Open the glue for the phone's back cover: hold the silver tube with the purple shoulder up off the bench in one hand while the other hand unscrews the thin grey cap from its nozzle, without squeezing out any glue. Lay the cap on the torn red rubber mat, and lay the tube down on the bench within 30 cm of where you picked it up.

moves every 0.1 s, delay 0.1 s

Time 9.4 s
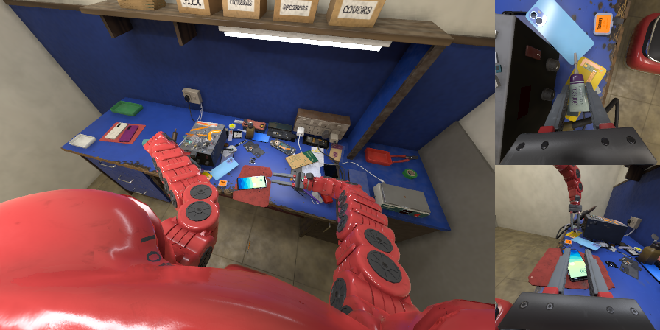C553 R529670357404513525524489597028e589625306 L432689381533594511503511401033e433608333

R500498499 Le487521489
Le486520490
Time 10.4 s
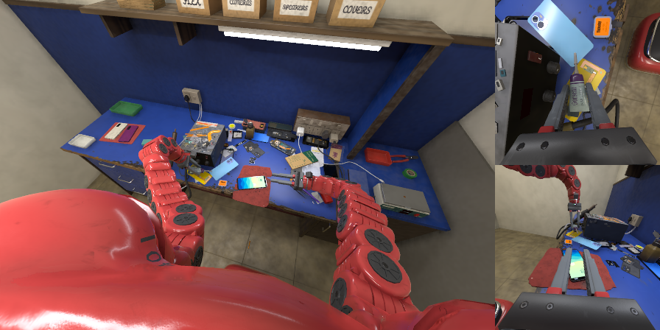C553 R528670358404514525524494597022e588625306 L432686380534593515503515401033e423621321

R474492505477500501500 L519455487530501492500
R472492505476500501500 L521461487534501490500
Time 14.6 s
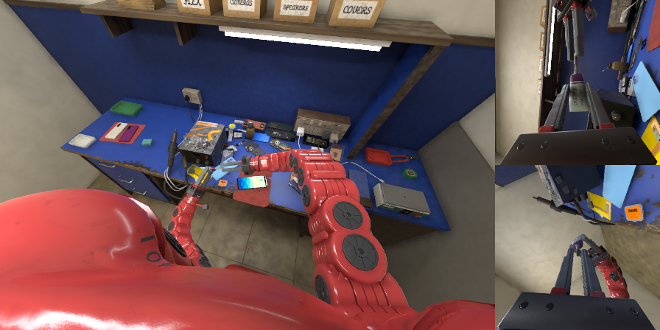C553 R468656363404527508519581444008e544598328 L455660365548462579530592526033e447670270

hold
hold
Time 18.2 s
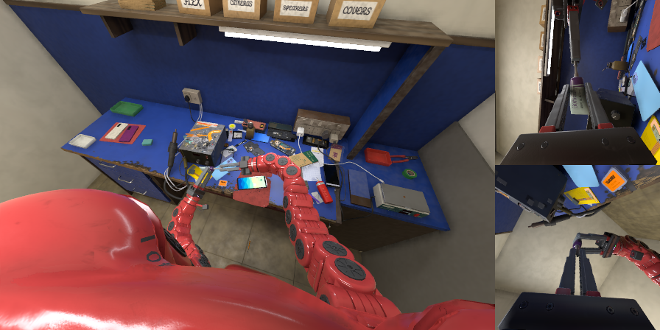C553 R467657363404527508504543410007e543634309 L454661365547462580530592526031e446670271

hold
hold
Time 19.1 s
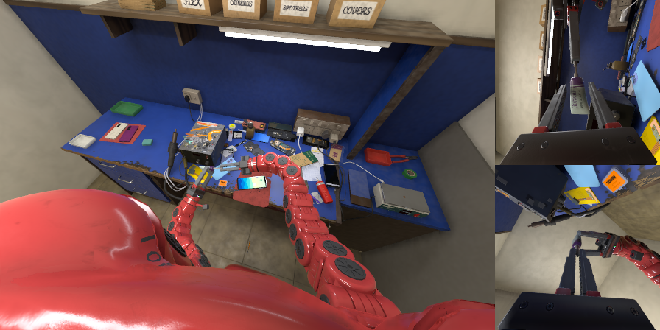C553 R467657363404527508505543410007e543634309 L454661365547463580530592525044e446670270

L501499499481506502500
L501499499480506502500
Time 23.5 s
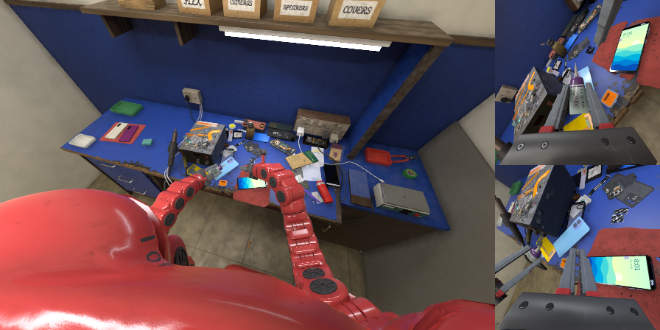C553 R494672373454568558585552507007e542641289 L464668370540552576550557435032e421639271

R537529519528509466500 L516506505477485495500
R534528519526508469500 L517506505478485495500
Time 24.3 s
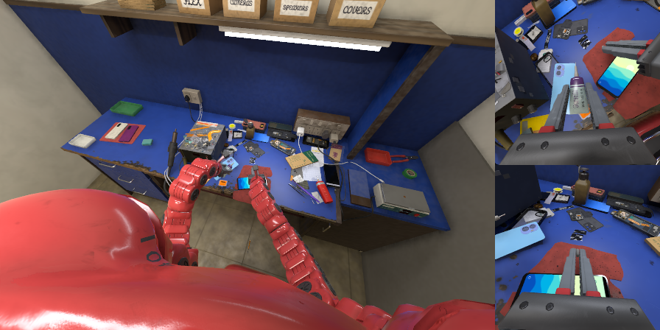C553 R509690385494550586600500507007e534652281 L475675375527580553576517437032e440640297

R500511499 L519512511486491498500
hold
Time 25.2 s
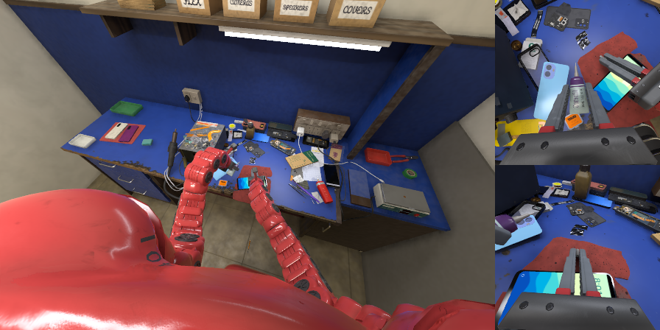C553 R508695386494550586600500507007e532653281 L482680380524588540583503444032e449637309

hold
hold
hold
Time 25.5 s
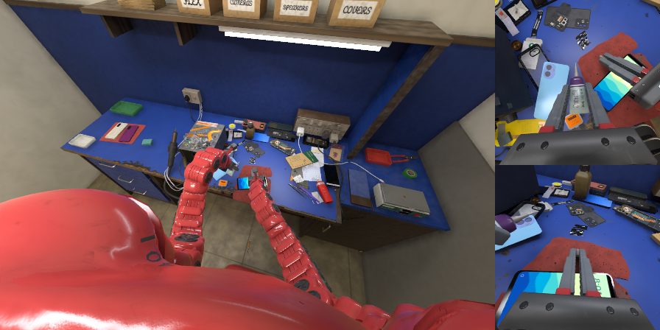C553 R508695386494550586600500507007e532653281 L482680380524588540583503444032e449637309

hold
R500498499500500500516
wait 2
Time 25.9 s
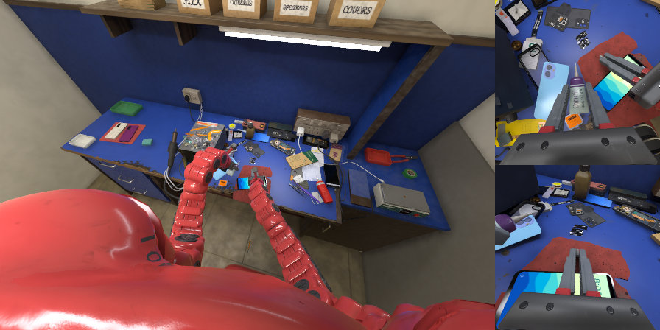C553 R508695386494550586600500507007e532653281 L482680380524588540583503444032e449637309

hold
hold
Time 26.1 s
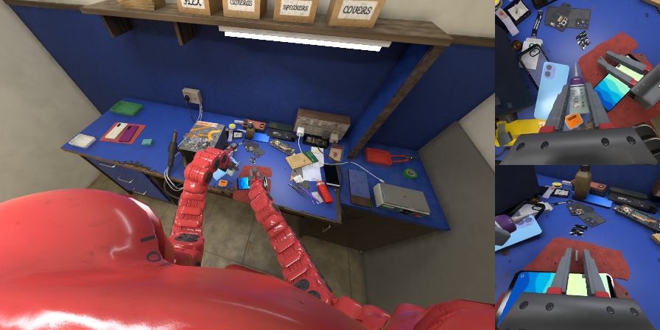C553 R508695386494551586600500507023e532653281 L482680380524588540583503444032e449637309

hold
R500496498 L501505501
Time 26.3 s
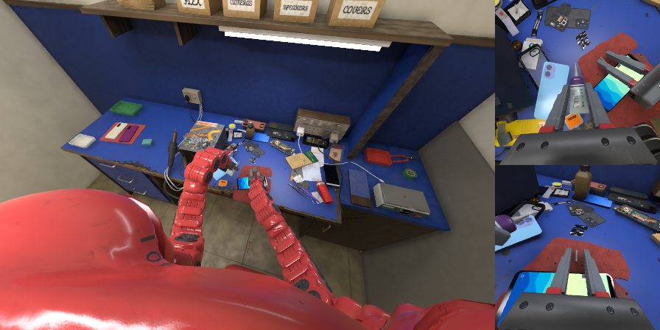C553 R508695386494551586600500507023e532653281 L482680380524588540583503444032e449637309

R501490495 L502517503e500505500
R503479490501500500508 L503529505
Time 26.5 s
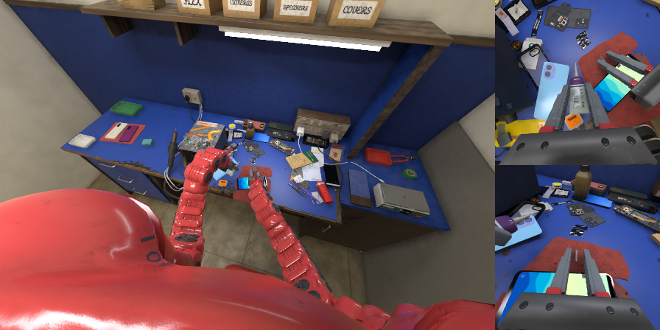C553 R508695386494551586600500507023e532653281 L482681380524588540583503444032e449637309

R507467483 L503536506
R511458476500501500517 L503533505
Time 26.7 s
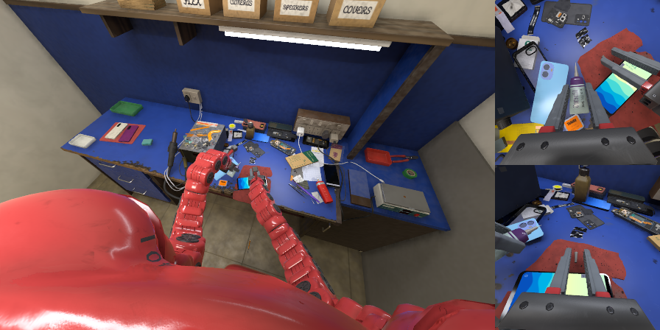C553 R509691384494550586600500506030e533653281 L483686381524589540583503444032e449639309

R513451472 L502524503
R515447470500500500510 L501516501
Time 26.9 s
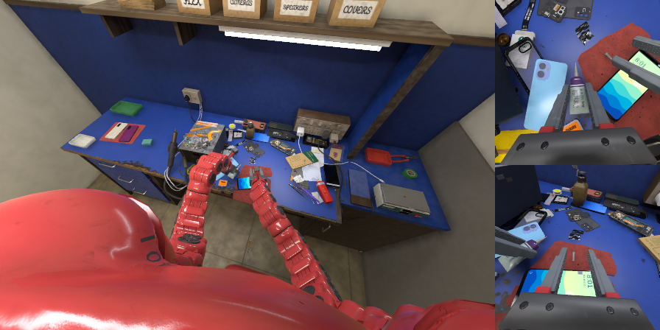C553 R510684381495550586600500506041e537652278 L483692382524589540583502444032e450641309

R515448469e528484486 L501511499
R512456474 L501507499
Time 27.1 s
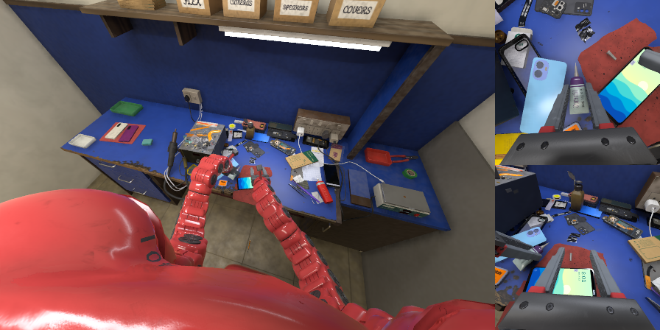C553 R513676376495550586600500506051e542649276 L483694383524589540583503444032e451642309

R507473483
hold
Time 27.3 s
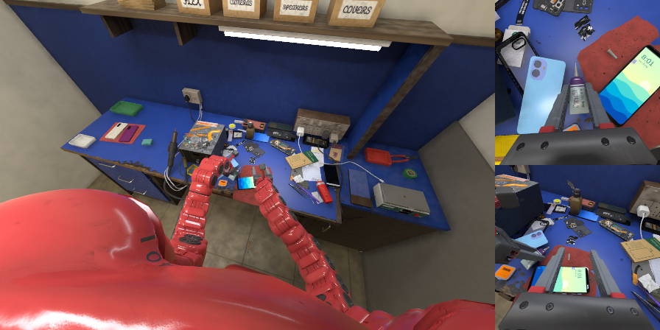C553 R515668372494550586600500506051e546646274 L483696383524589540583503444032e451643309

R502497497
hold
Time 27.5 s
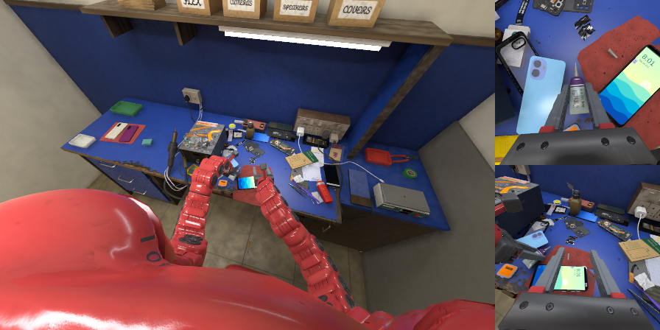C553 R515667371495550586600500506051e548645273 L483696383524588540583503444032e451643309

hold
hold
hold
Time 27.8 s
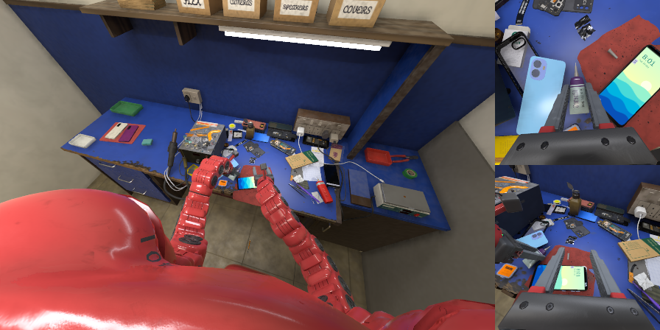C553 R515667370495550586600500506051e548645273 L483696383524588540583503444032e451643309

L500499499500500499506
hold
hold
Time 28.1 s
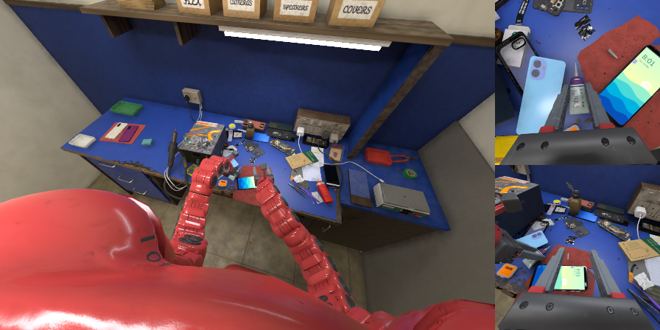C553 R515667370495550586600500506051e548645273 L483696383524588540583503444032e451643308

L501498499
hold
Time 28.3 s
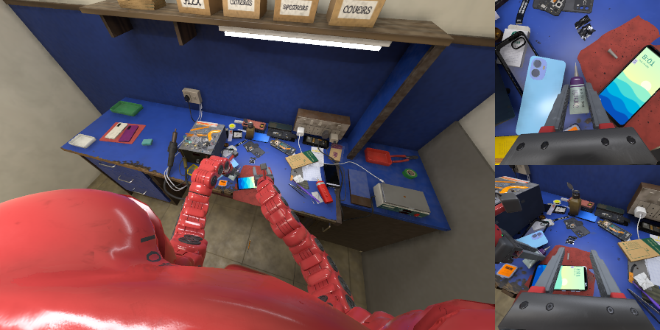C553 R515667370495550586600500506051e548645273 L483696383525588540583502444032e451643308

hold
L500495499
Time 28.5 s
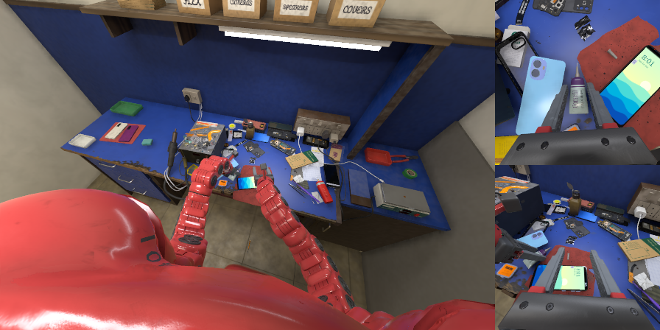C553 R515667370495550586600500506051e548645273 L483696383525588540583502444038e451643308

L500490499
L499481498
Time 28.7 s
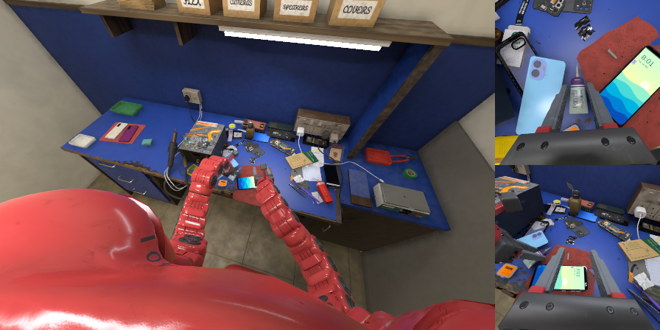C553 R515667370495550586600500506051e548645273 L483695383525588540583502444038e451643308

L498473496
L496465494500500500511
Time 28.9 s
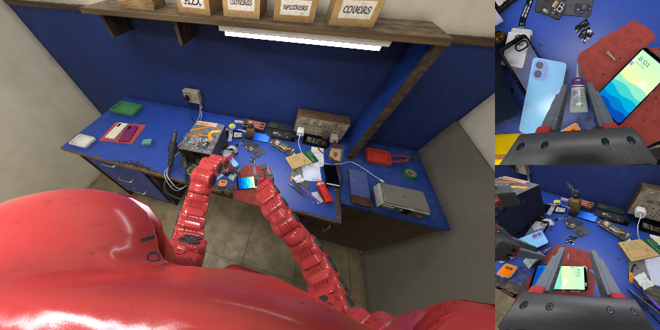C553 R515667370495550586600500506051e548645273 L483691382525588541583502444038e450642309

L495459491e491483504
L494451491500500500522e491480506
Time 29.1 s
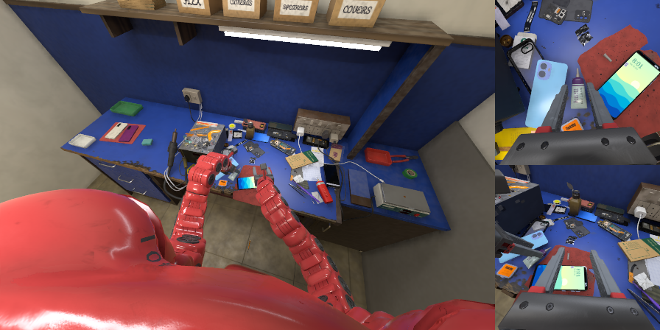C553 R515667370495550586600500506051e548645273 L483687382525588541583502444045e450641309

L493448489e491477508
L494454490e493479509
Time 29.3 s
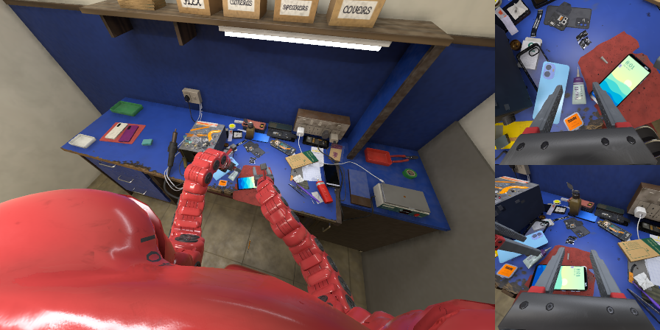C553 R515667370495550586600500506051e548645273 L482677380525588541583503444060e448636309

L495470493
hold
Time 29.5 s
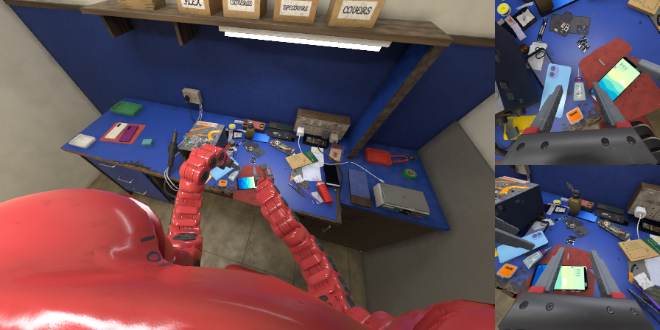C553 R515667370495550586600500506051e548646273 L481672379525588541583503444060e447635310

hold
hold
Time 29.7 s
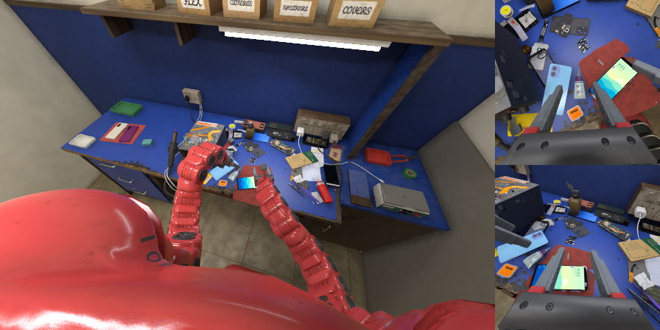C553 R515667370495550586600500506051e548646273 L480670378525588541583503444060e446633311

hold
hold
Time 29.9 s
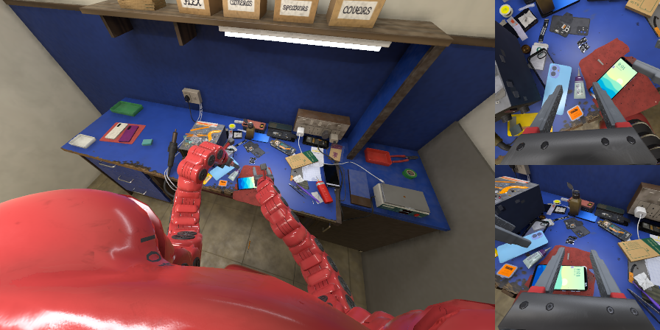C553 R515667370495550586600500506051e548645273 L480670378525588540583502444060e446633311

hold
hold
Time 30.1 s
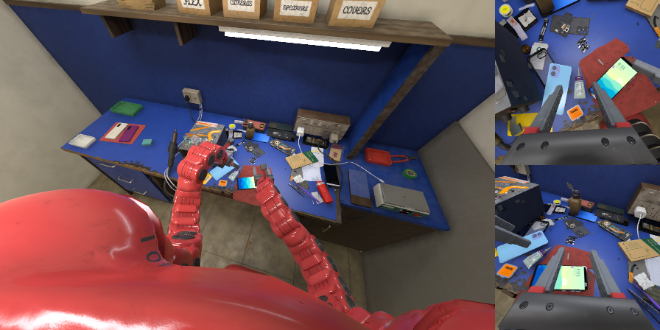C553 R515667370495550586600500506051e548645273 L480670378525588540583502444060e446633311

hold
hold
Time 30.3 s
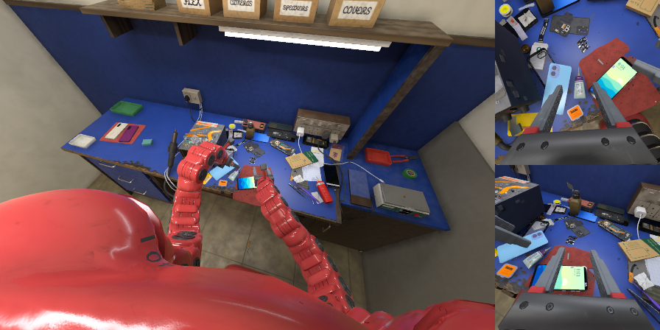C553 R515667370495550586600500506051e548645273 L480670378525588540583502444060e446633311

hold
hold
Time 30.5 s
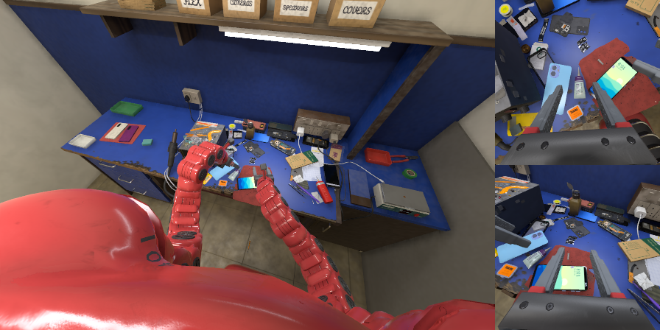C553 R515667370495550586600500506051e548645273 L480670378525588540583502444060e446633311

done
